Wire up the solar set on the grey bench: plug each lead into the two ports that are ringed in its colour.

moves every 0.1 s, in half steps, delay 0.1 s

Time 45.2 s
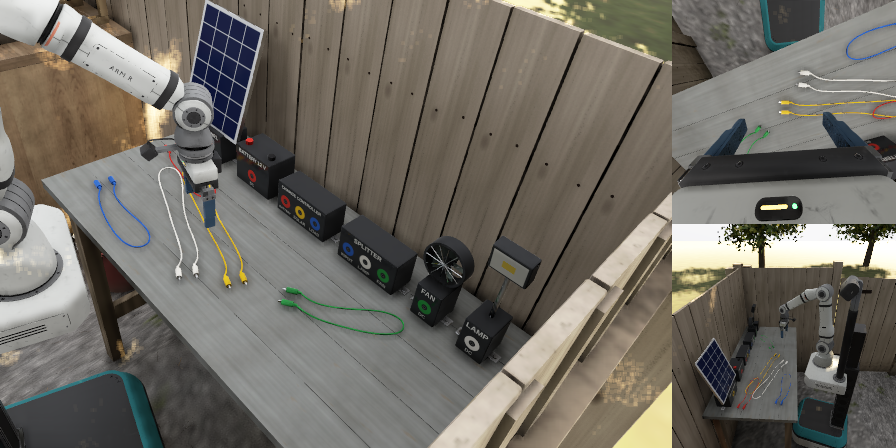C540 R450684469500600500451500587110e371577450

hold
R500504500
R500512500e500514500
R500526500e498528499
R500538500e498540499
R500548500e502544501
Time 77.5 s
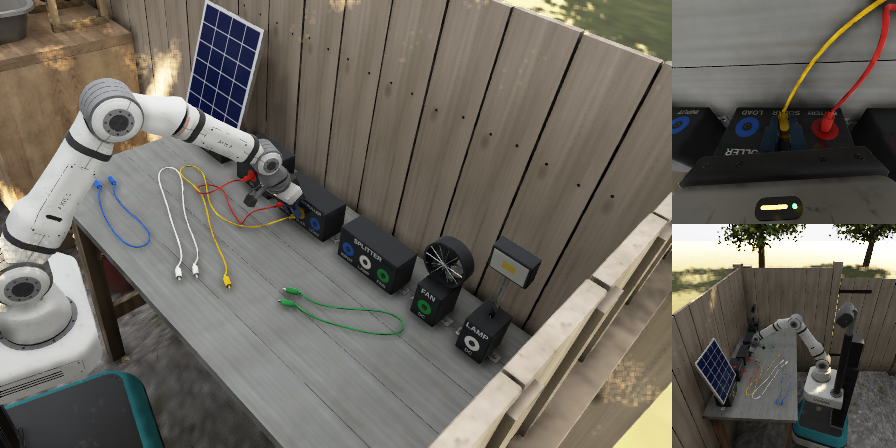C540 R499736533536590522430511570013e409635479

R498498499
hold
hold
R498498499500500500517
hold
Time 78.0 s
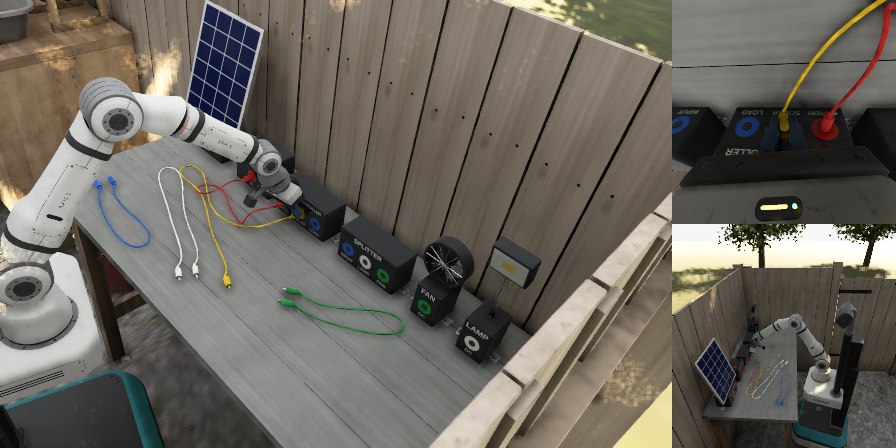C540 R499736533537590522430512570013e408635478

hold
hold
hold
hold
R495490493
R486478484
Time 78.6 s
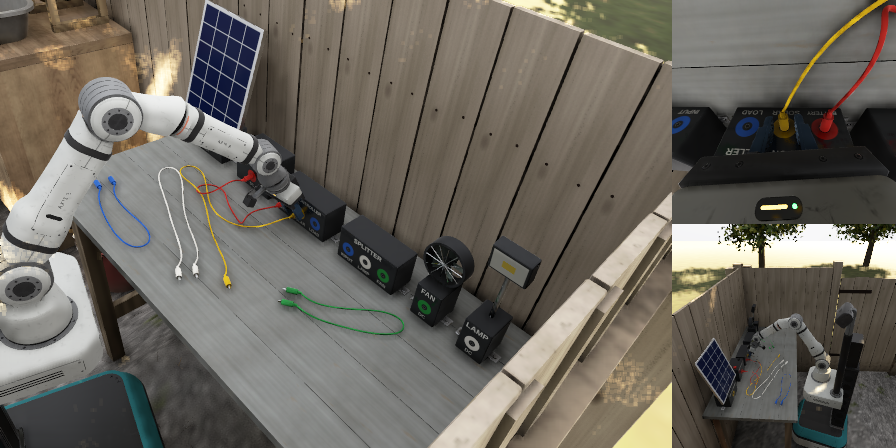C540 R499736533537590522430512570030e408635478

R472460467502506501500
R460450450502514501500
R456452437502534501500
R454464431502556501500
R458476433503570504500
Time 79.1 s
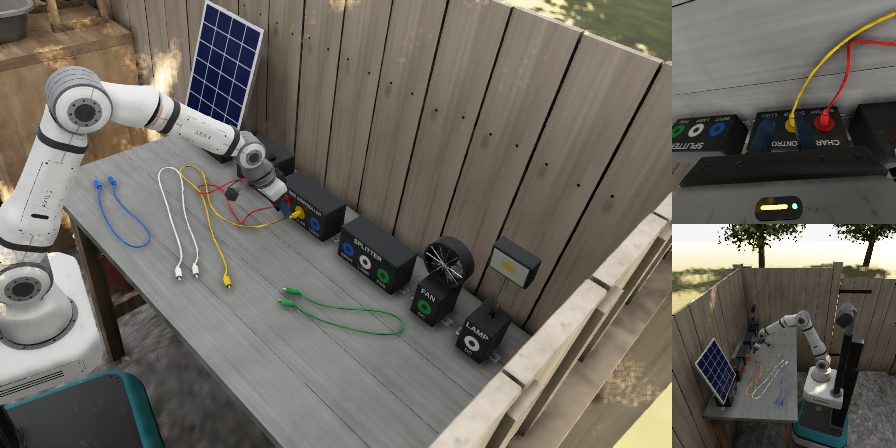C540 R489725519541590515448510585030e395625469

R461484435504576502500
R461490431504580502500
R459494427504582502500
R457498426504582500500
R458502429505584498500
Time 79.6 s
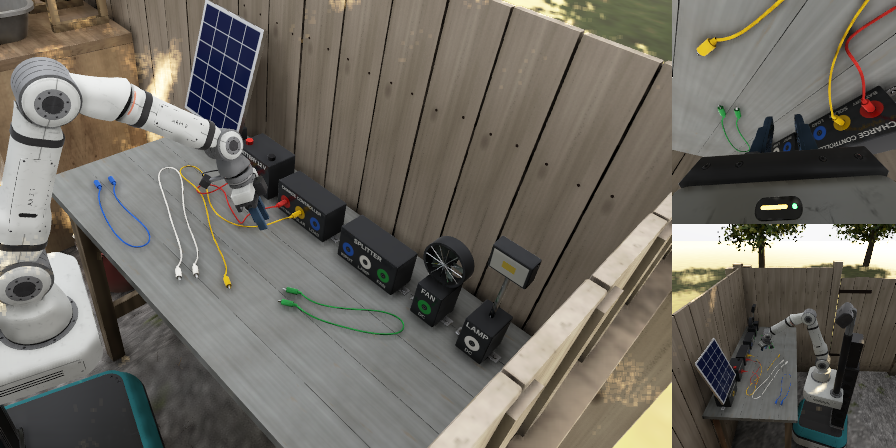C540 R479722503542591491508506600030e387622466

R456506428504584497500
R456510428503582499500
R456516432504580497500
R459522436504578497500
R462530442502566496500
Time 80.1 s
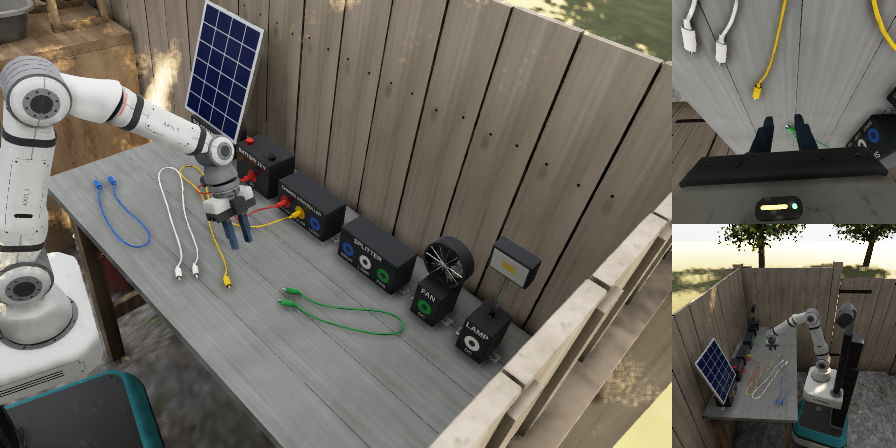C540 R467726484526591467577501563030e384620463

R468536452501550498500
R478538468501532498500
R488536480500518500500
R494528490
R497520496
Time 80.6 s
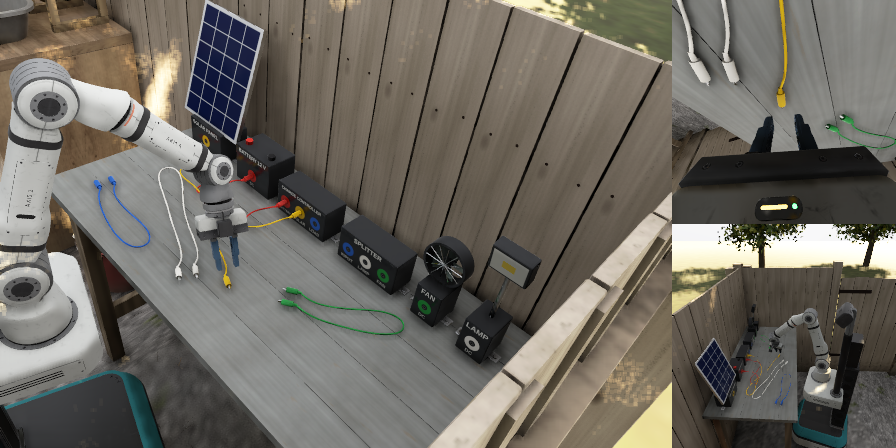C540 R461735476517591461592500540030e388622464

R498510499
hold
hold
hold
R499510502
R499522502
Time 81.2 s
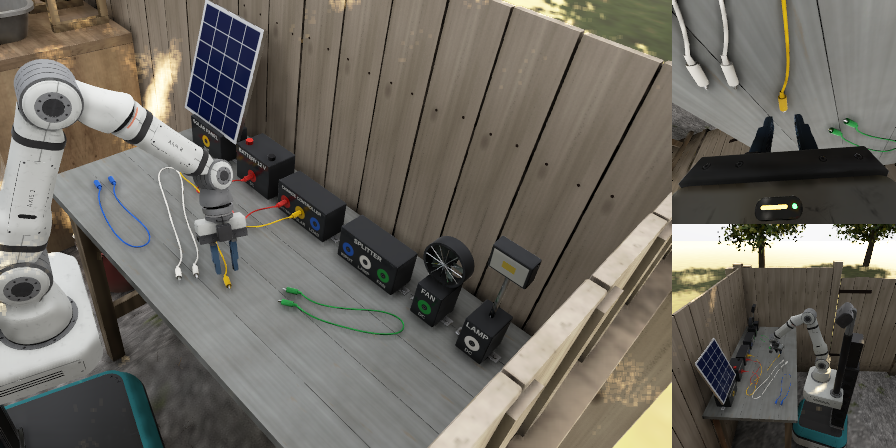C540 R461737476517591461591500540030e389622464

R500536500
R500542500
R500536500
R500524500
R500512500
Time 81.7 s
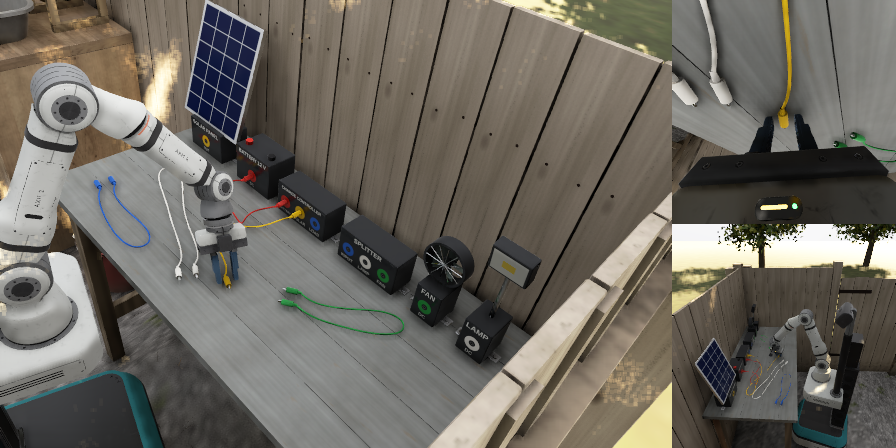C540 R461745476517591461591500540030e394624467

hold
hold
hold
R500500500500500500470
hold
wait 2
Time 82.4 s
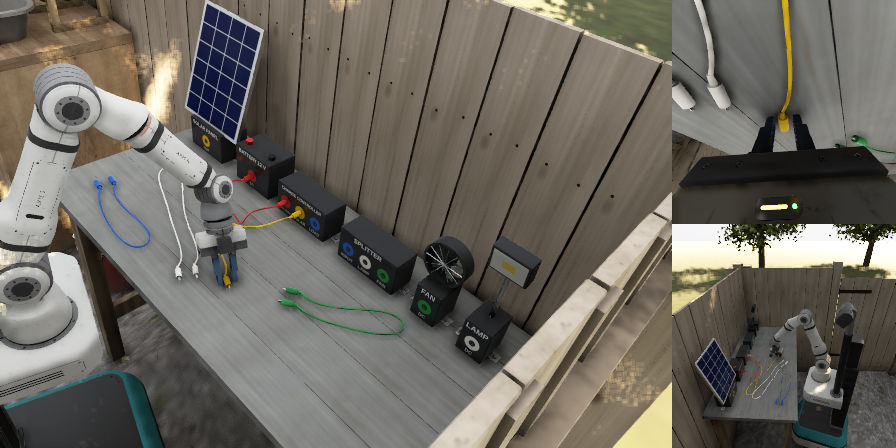C540 R461746476517591461591500540016e395625468

hold
hold
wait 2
R499486502
R495470509
R483450529501498498500
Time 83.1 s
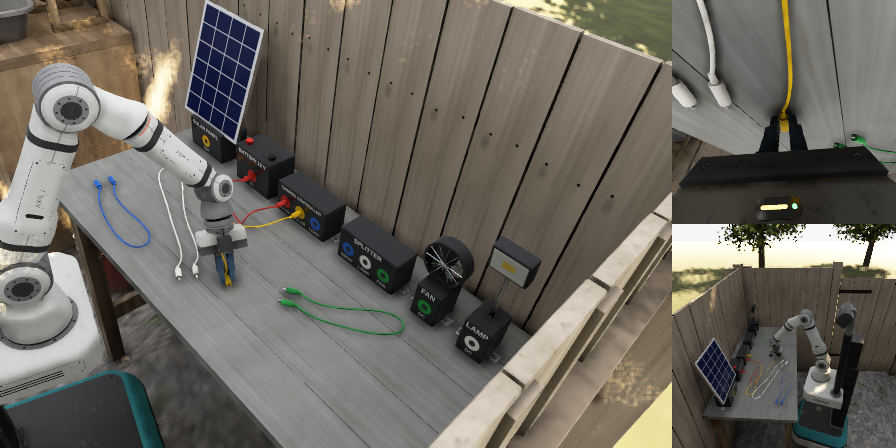C540 R461743477517591461591500540013e393624467

R473438553501492498500
R459440584501480498500
R449452607503464499500
R445466620504448497500
R442476625505434496500
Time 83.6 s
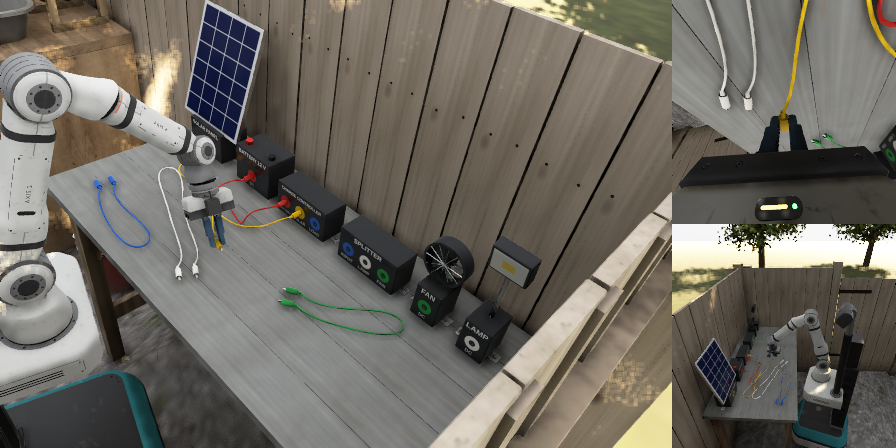C540 R452731496526591466582498557013e382620467

R442486630507428495500
R441490632509426496500
R439496631508426497500
R438498633510426498500
R438500634509426500500
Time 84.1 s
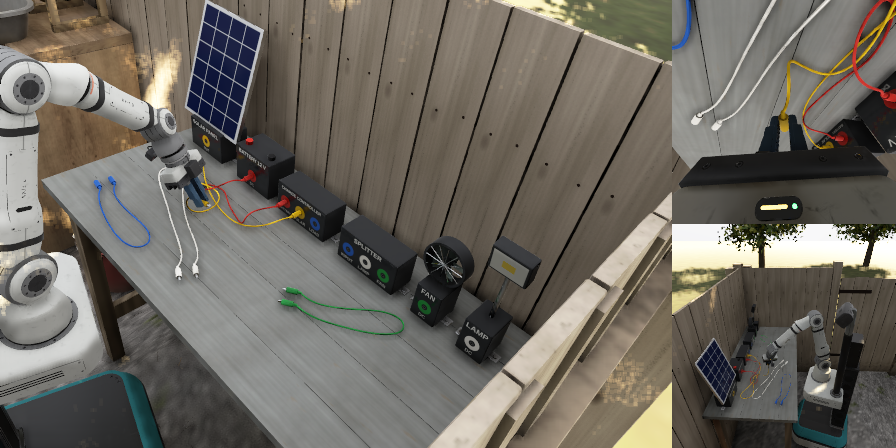C540 R435727533543590498525490596013e371619469

R436500633509426500500
R435502635510424503500
R435504635510424503500
R435506635510426503500
R435508635509430505500
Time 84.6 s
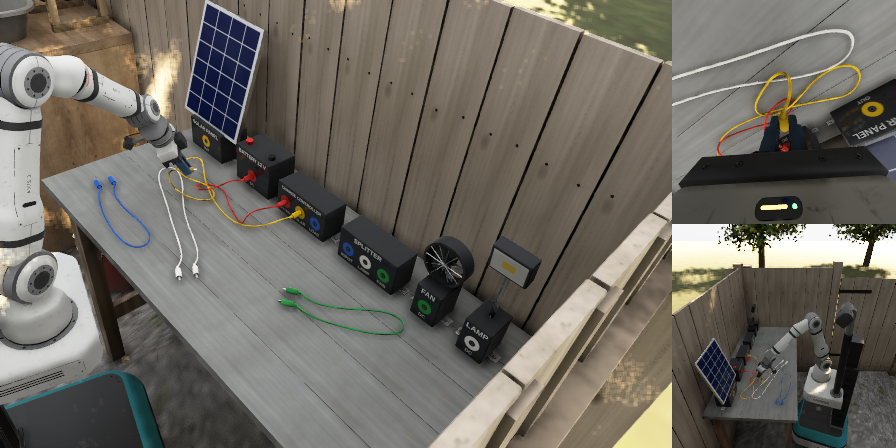C540 R418728568533589531461483591013e371621479

R442510634506438505500
R453514631505452503500
R480524613504470502500
R511534589504484502500
R531532561
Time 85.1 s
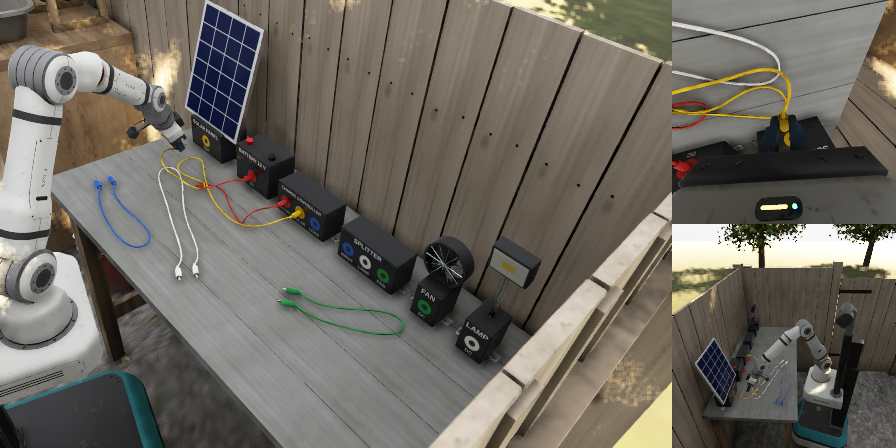C540 R409731597518589542432480571013e373628494

R536522543
R528510528
R520504517
R511500510
hold
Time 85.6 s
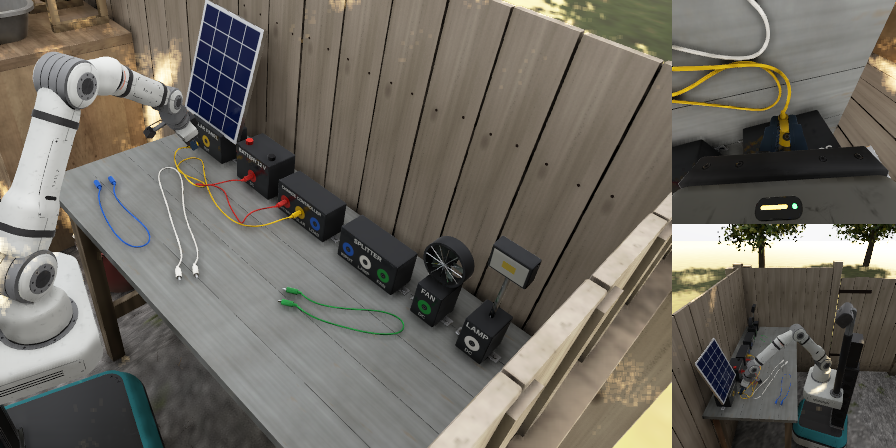C540 R417736606516588544432478570013e379636504

hold
hold
R505502507
R511504514500498500500
R513504518
R514502516
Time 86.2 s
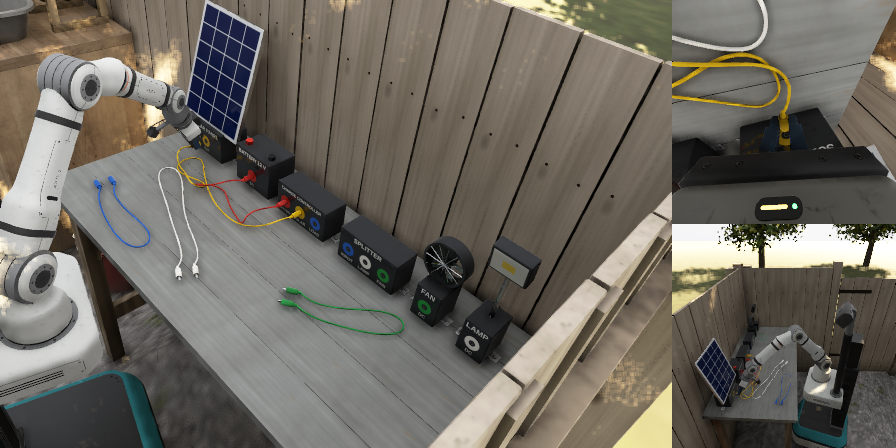C540 R418736608516589544431479569013e380638506

R513500514
R513500514
R513498514
R513498514
R517500515504500497500
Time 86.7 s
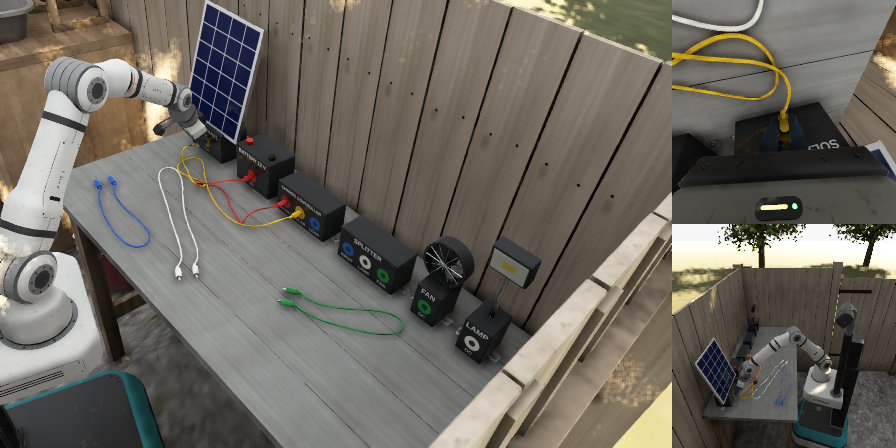C540 R421737611515589543431479569013e382640509

R519500519
hold
hold
R506498505
R500498500503500499500
